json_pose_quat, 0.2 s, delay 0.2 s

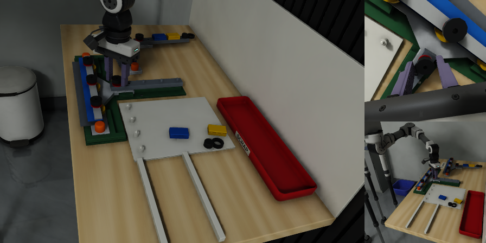R 622 148 45, 0 -2 -100, -74 67 -1, 39. Base. Camera 512 -601 536, 31 71 -64, 95 -29 15
{"arm": {"position": [0.622, 0.148, 0.045], "rotation": [0.004, 0.405, -0.914, 0.010], "gripper": 0.039}, "base": [0.000, 0.000, 0.000]}

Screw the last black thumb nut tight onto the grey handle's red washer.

{"arm": {"position": [0.622, 0.147, 0.045], "rotation": [0.006, 0.780, -0.626, 0.007]}}
